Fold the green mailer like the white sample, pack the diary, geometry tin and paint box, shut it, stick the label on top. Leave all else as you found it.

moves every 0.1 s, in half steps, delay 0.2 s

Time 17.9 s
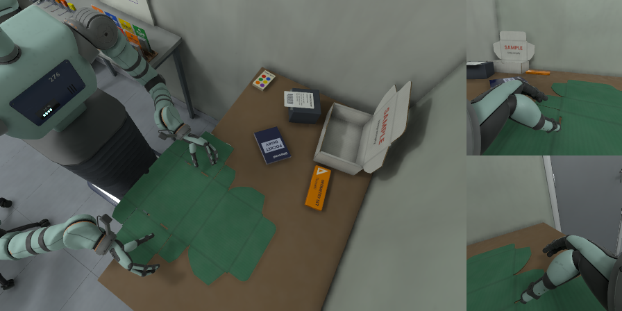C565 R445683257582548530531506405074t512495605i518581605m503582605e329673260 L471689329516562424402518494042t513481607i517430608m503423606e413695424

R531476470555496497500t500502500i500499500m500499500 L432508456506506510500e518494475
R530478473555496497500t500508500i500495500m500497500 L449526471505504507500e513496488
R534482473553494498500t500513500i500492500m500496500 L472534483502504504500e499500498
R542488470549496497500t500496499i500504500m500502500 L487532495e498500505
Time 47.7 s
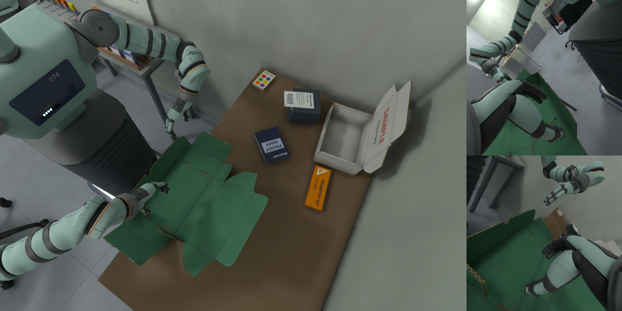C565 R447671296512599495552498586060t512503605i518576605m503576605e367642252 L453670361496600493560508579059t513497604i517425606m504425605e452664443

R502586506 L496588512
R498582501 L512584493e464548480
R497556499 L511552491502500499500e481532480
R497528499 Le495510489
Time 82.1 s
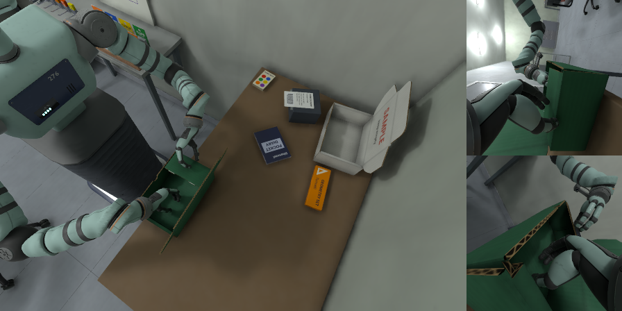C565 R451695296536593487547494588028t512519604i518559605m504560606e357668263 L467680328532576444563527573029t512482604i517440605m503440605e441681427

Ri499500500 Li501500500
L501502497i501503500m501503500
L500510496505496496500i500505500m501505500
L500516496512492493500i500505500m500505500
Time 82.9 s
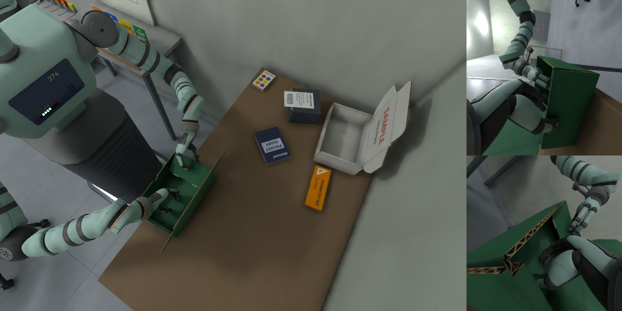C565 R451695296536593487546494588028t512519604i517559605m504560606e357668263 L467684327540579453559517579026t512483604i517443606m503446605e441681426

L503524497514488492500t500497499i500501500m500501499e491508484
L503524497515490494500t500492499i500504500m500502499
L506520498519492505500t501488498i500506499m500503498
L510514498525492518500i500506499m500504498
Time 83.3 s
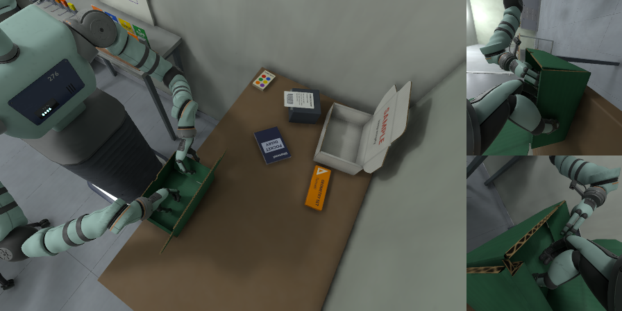C565 R451695296536593487546494588027t512520605i517559605m504560606e357668263 L468689327548581465552506585025t512483604i517442605m503448606e440682423

Rt513499500 L511512495527492524500t502489498i500505499m500505498
L511514495529494523500
L510520498529494523500m501506499
Rt514498500 L511524500526494522500i500503499m501505499
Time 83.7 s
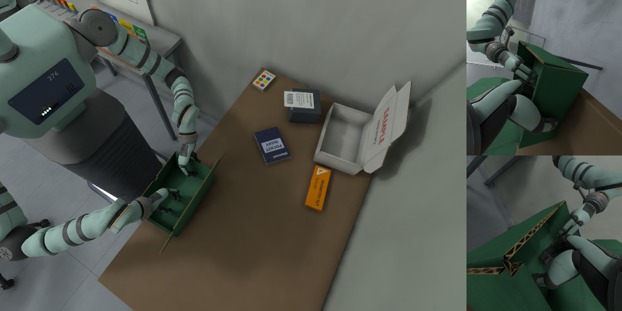C565 R451695296536592487546494588027t512520605i517559605m504560606e357668263 L469692326538591483548496588021t512480604i517446604m503447605e447675416

L510520503519496514500i500504499
hold
Rt514497500 L507516506
hold
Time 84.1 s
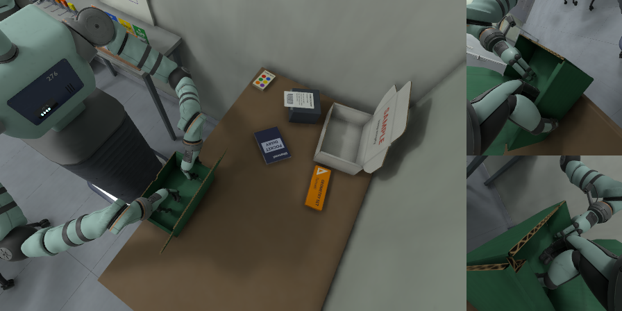C565 R451695295536592488546494588027t512520604i517559605m504560606e358668263 L469693326527596498546489588023t512481604i517446604m503445605e451670412

Lt502485497i500506499m501508498
Rt515497500 L507516508499500503500t503475492i500513496m501512496
L508514510496502506500t504468488i500517494m501514495e488514507
Rt515496501 L508512510494502507500
L506512509494502507500
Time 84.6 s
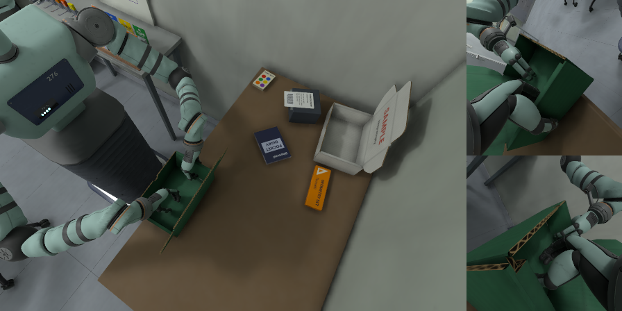C565 R451695296536592488546494588027t512520604i517559605m504560606e358668263 L469693326525597496547491588021t512480604i518446604m504446605e451671412

L505510507492502507500
L504508505492502507500
Rt515498500 L502506504492504507500
L500504500492504507500t503478491i498511496m500508497
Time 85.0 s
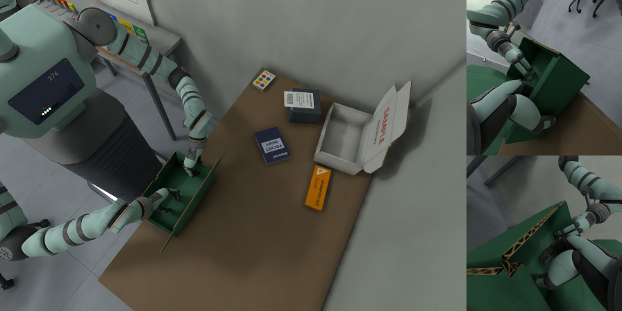C565 R451695296536593487546494588029t512518605i517559605m504560606e358668263 L471694328520597490548499588005t513471602i518454602m504453603e449673415

L500502500492502507500m500509497
Rt514499500 L500502500491502506500i499512495
Lt504479491i500513494
hold
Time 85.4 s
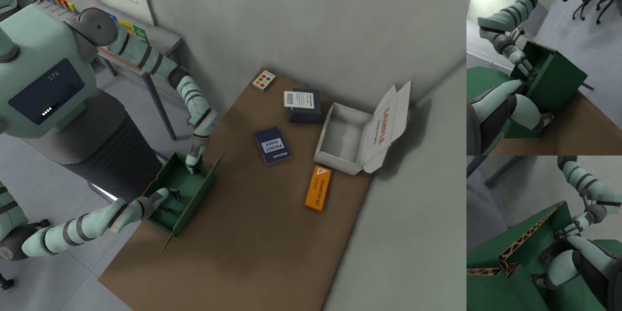C565 R451695296536593487546494588029t513518604i517559605m504560606e358668263 L471694328515598484550506586003t512469602i516453603m504453604e448674416

hold
Rt513499500 L497504499494500491500t503484494i501509496m500508496
L497504499490500480500t502488496i502507497m500506497
L497504499488498477500t502491497i502505498m500505497
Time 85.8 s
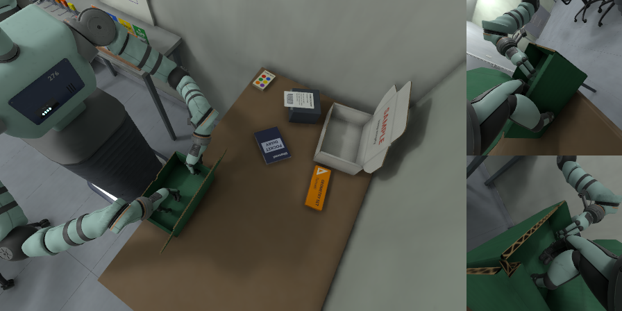C565 R451695296536593487546494588029t513518604i517559605m504560606e358668263 L471694328515597482550508586003t512469602i515453603m504453605e447675417

Rt513499501 L496504500488498477500t502493498i501504499m500505498
L496504500488500477500t501494499i500503499m500504498
Rt512499501 L497504499488500477500t501495499i500502499
L497502499490498476500i500501499m499503498
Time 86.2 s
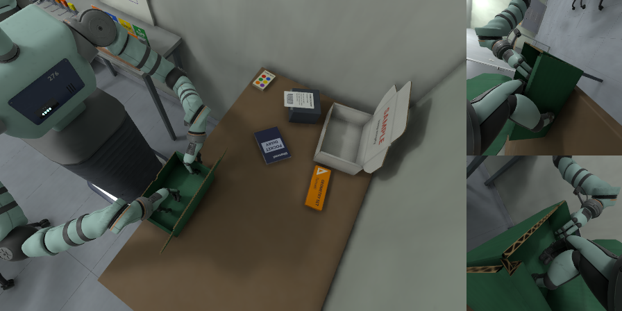C565 R451695296536593487546494588028t513519605i517559605m504560606e357668263 L471694328532591474551506586005t512471602i518453603m504453605e442680420

L498502501490498476500t501493499i500503500m499505499e467526509
L498506501492498481500
Rt511499500 L497512499497496486500i500503500
L499516498501496487500
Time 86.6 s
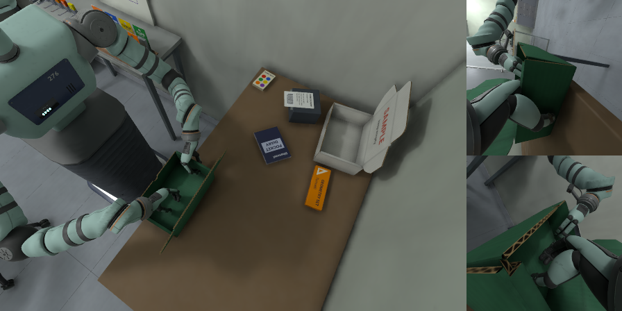C565 R451695296536593487546494588028t513519605i517559605m504560606e357668263 L471694328547583469551504586005t513471603i518453604m503453605e437684422

L500520500502496488500m501504498
Rt511498500 L500524500504494490500
L502524499505494491500
L503522501501496493500
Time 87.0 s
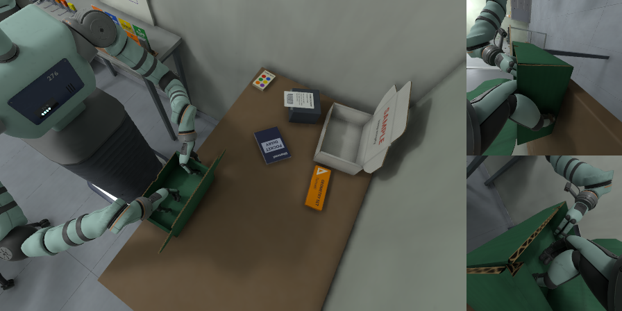C565 R451695296536592487546494588027t512520605i517559605m504560606e357668263 L470695328553580472548499588005t511472604i518454604m503454605e435685421

L504520500
hold
hold
R509496494 L503514501
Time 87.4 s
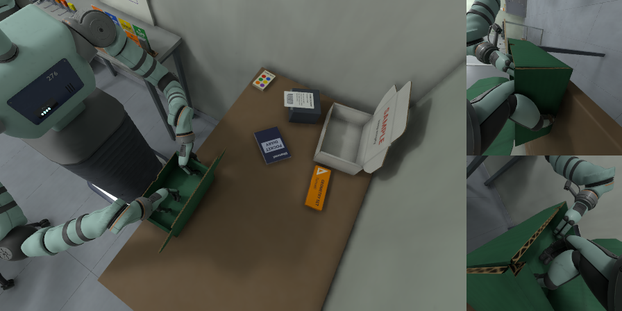C565 R450695296536592488546494588028t511519604i517559605m504560606e358668263 L470695328554580476545496589005t510473604i518455604m504455605e435685420

R518480486 L503510501498500496500
R530480477503502501500 L503506501499500498500
R537488474502504499500t496500500 L500502500499500498500
R537506474t492501500 L498500501
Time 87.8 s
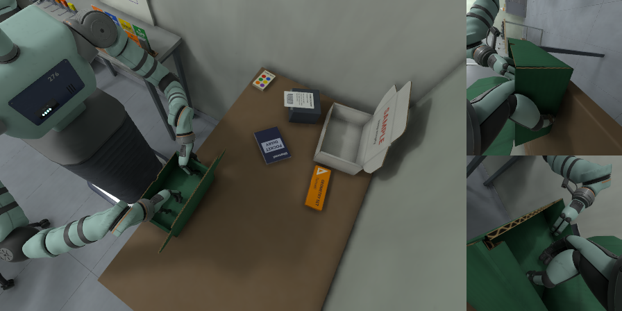C565 R454693293535593488547493588029t522518605i517559605m504560606e361666262 L470695328554581477545496589005t510473604i518454604m504455605e436685420

R528518480t491501500 L497502503
R507514501499502498500 L492502512497502499500
R484506519500504500500 L485502521497504499500
R476504527500506500500 L482502529499506498500t503490497i499503499m500506498
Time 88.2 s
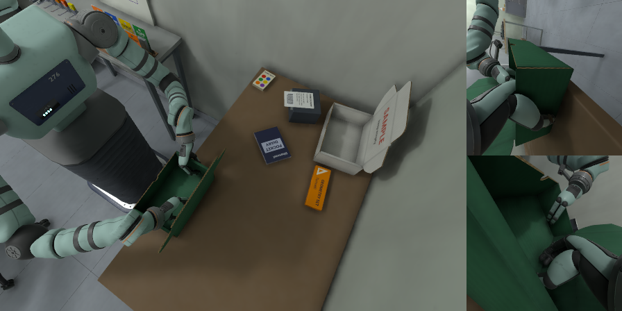C565 R460695289535593488548493587028t513519604i517559605m504560606e364665264 L469695329554581476546496589006t511473604i518454604m504454605e435685421

R475502528500506500500 L482502529m500505498
R475502528500504500500 L483502528497506499500e483508526
R476502527500504500500 L483502526
R485502517t502498500 L488502518497504499500
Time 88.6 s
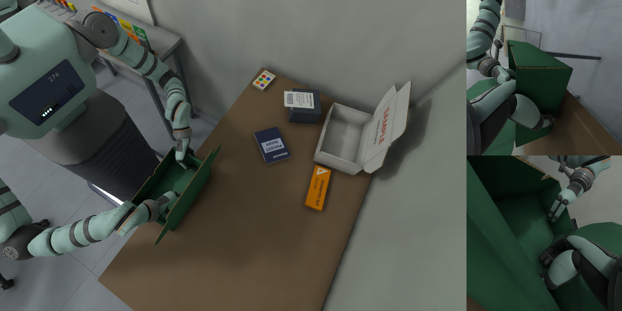C565 R455695295535593487552493585027t511520604i517559605m504560606e360668264 L466695334553581475549495587005t511473604i517454604m503455605e433686427

R494502507
Rt502497500 L500502504
hold
Rt503497501 B501500501
B509501507
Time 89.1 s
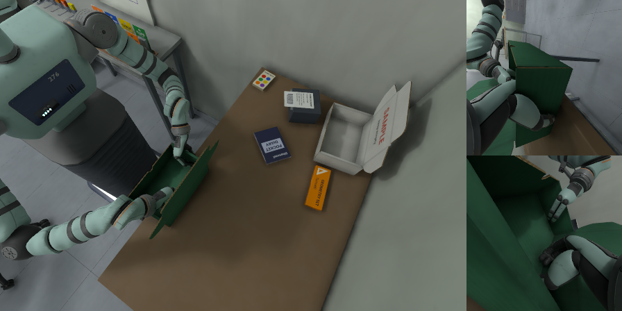C565 R454695297535593486553493585027t512520604i517559605m504560606e359668264 L464695336553581474550495587005t511473604i517454604m503455605e433686429

B522502517
B536502528
Lt501494499i500501500 B544503535
Lt500493498 B546504536
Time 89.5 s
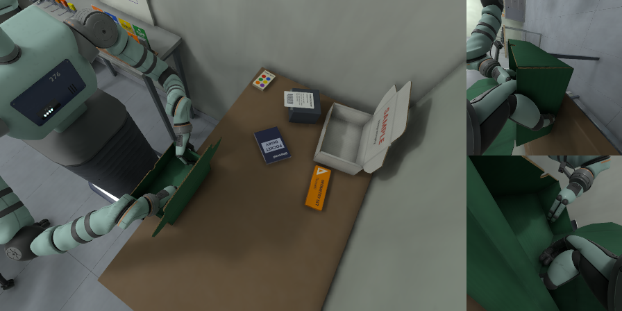C565 R461695298536593487549493587029t514518605i517559605m504560606e373669261 L471695338554580475547495588005t511473604i517454604m503455605e438686429

Lt501491498i500502499 B541504532
Rt500501500 Li500503499 B531502524
Lm501506498 B516501512
Lm501507497
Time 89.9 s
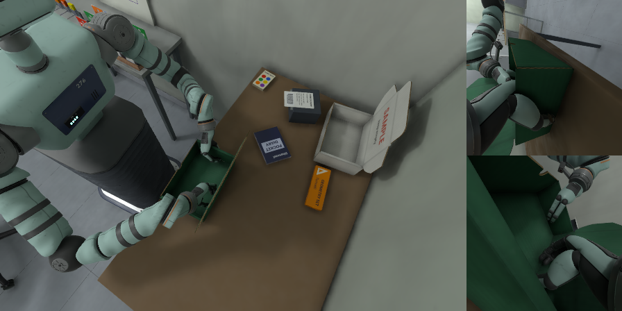C565 R487695302536593491541493591030t513517605i517559605m504560605e400668256 L492695342556581481538496593005t510472604i517454604m503454606e448686430

Rm499500500
hold
Rt503499501
Rt503499501
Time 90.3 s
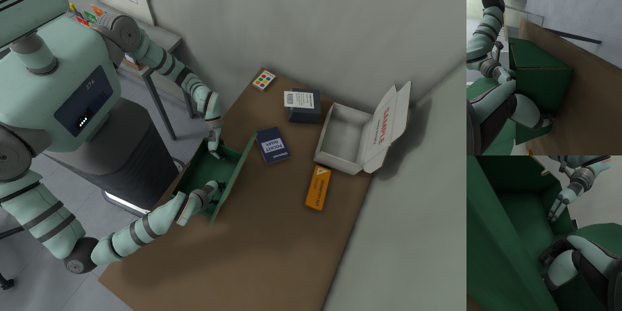C565 R489695303537593491539493592027t511519604i517559605m503560605e401668256 L494695343556581481537496593005t510472604i517454604m504454606e449686430

Rt503499501
Rt503499500
hold
Rt504498500
R500498500 L500498500500500500500
hold
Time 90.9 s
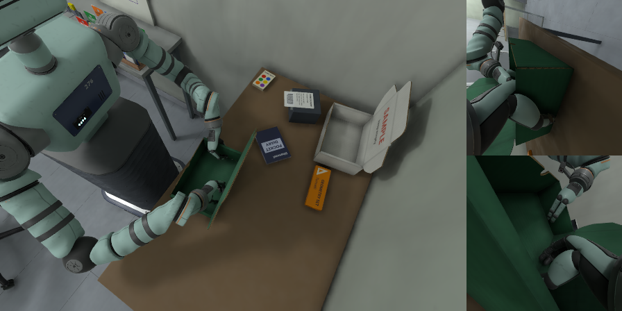C565 R490695303536593491539493592027t512519604i517559605m503560605e402668256 L494695343556581481537496593005t511472604i517454604m504455606e449686430

hold
Rm500501500
hold
R498498501
hold
R498498501
hold
Rt502494500i501505500m501505500 L498496501t500494498i500502499m500504498
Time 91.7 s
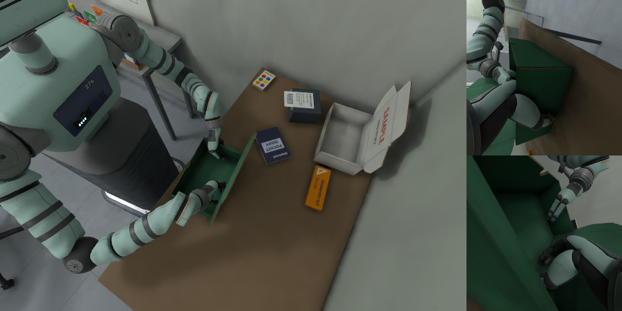C565 R490695303536593492539493592028t514519605i517559605m503560605e402668256 L494695343556581481537496593005t511472604i517454604m504455606e449686430

Rt501487500i501511500m501513500 L498492501t500499500i500501500m500501500
Rt501479499i500515500m500517499 L498486501t500501500i500499500m500499500
Rt501473498i500517500m500517500 L498482501t500502500i500498500m500499500
Rt502472496i500518500m499516500 L498484501t500502500i500498500m500498500
Rt502474492m500513500 Lt500503500i500497500m500498499
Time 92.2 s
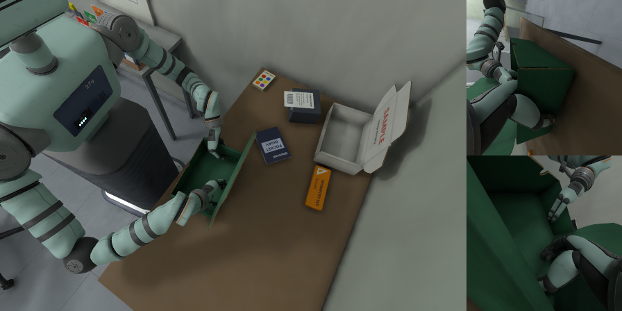C565 R490695303536593491539493592061t514502604i518575605m504577605e402668256 L494693343556581481537496593009t510474604i517453604m504453606e450685430

Rt500487495i500508499 L496478502t501506500i500492500m500490499
Rt498502501m500504500 L491438504t501511500i500486501m500485499
R493490503t498509504 L489410509499498503500t502511500i500486501m500485500e547468498
R480478510t499509504 L493414516495496509500t501507500i500490501e544466502
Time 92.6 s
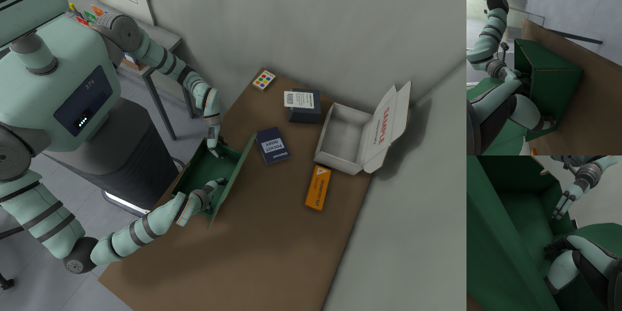C565 R490695303536593492539493592081t515480599i518588605m504589605e401668256 L494686344556581481537496593023t511480605i517445605m504444605e454683431

R472472516499498503500t499505502 L499434518491490515500t501503500e532472509
R476476521500494506500 L504460516485482526500e510488509
R484484524501492508500 L508478514479478534500e494502507
R488492529502490510500 L509486516478476535500
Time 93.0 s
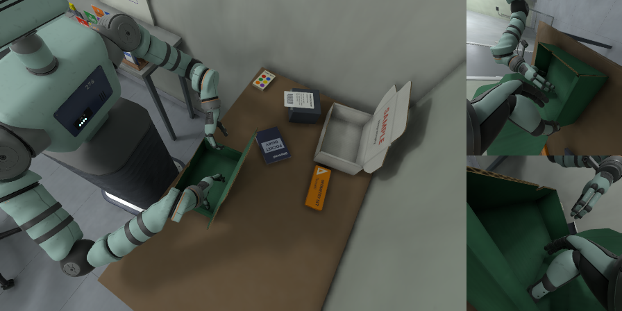C565 R485691306535594492538494592081t513488603i518589604m504590605e401667254 L493672347548585480529507596039t512487605i517435606m504435605e461677432

R491498530501488513500 L509488516478474535500
R491496530502488514500 L511490515478474537500
R491498530502488514500 L511490517478476535500
R491498530502488514500 L509492518478476535500e478516505
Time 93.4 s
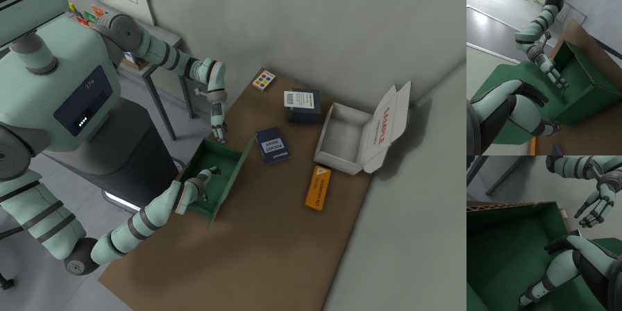C565 R483690312526596496530496595081t513489603i518589604m504590605e406664255 L495670350527592472505528596040t512487605i517435606m504435605e458679435

R491498530502488514500 L509492518478474535500e477516503
R491498530503488512500 L512492519478474535500e478514505
R492498527503488512500 L512492519478476535500e479514502
R491498530502488514500 L511494517479476534500
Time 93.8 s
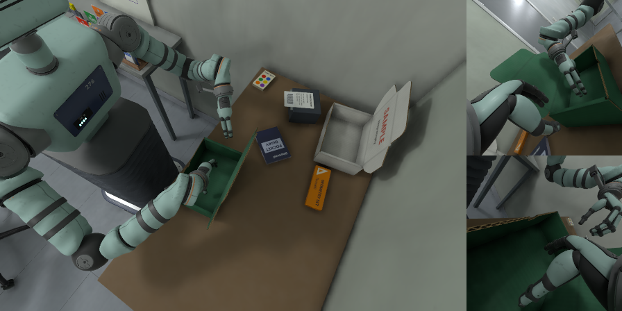C565 R481690319516599499522497598081t513489603i518589604m504590605e411662258 L497668354508591459477542588040t512487605i517435606m504435605e453682437

R491498530501488513500 L513496516479474534500
R491500530501488513500 L516498517478474535500
R492500527501488513500 L520498518478476535500
R492504523502490510500 L526500517478476535500
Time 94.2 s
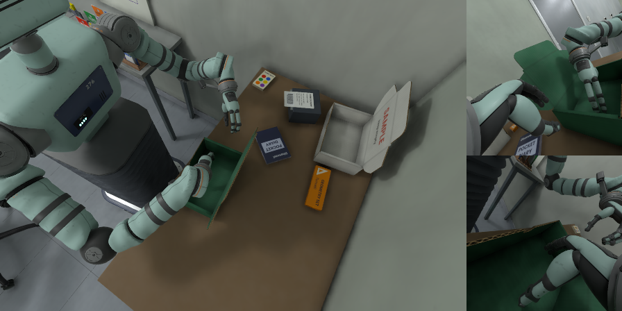C565 R479691326506600501513498599081t513489603i518589604m504590605e417660262 L500668357493583444449545573040t512487605i517435606m504435605e448685438

R493512516501494508500 L535504516478476535500e485512485
R496518506 L538508513478474535500e489512479
R498520501 L545512503482478531500e500508474
R497518499 L556514490490486519500
